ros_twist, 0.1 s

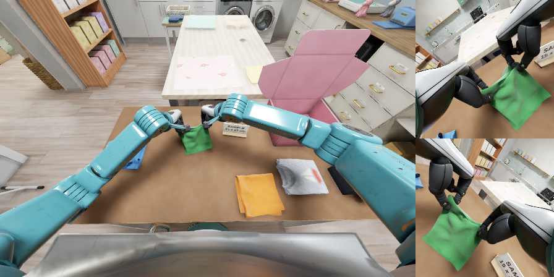R 536 12 904, 0 20 -98, 92 39 8, 0, tips 16 38 123, 16 54 124, 7 45 63. L 515 108 905, 9 -18 -98, -100 -6 -8, 0, tips 14 -32 124, 17 -47 124, 7 -45 63. Base. Head 0 54. Camera 136 0 1366, 58 0 -81, 0 -100 0

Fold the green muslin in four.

right_twist: {linear: {x: -0.011, y: 0.004, z: 0.099}, angular: {x: 0.02, y: -0.26, z: -0.04}}
right_gripper: {position: 0.001}
right_thumb: {thumb_x: 0.000, thumb_y: 0.000, thumb_z: 0.000}
right_index: {index_x: 0.000, index_y: 0.000, index_z: 0.000}
right_middle: {middle_x: 0.000, middle_y: 0.000, middle_z: 0.000}
left_twist: {linear: {x: -0.007, y: -0.002, z: 0.111}, angular: {x: 0.04, y: -0.16, z: -0.16}}
left_gripper: {position: 0.000}
left_thumb: {thumb_x: 0.000, thumb_y: 0.000, thumb_z: 0.000}
left_index: {index_x: 0.000, index_y: 0.000, index_z: 0.000}
left_middle: {middle_x: 0.000, middle_y: 0.000, middle_z: 0.000}
cmd_vel: {linear: {x: 0.000, y: 0.000}, angular: {z: 0.00}}
head: {pan: 0.00, tilt: 0.00}
